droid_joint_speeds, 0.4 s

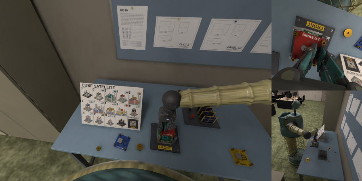R joints 103 33 66 131 87 70 -94, 509 -26 132, 0 0 -100, -16 99 0, 12. Torso joints 711. Base. Camera 129 24 745, 70 22 -68, 30 -95 0

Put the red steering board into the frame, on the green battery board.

[-0.01, -0.01, -0.02, -0.01, -0.02, -0.01, 0.01, 1.00, 0.000, 0.000, 0.000, 0.000]
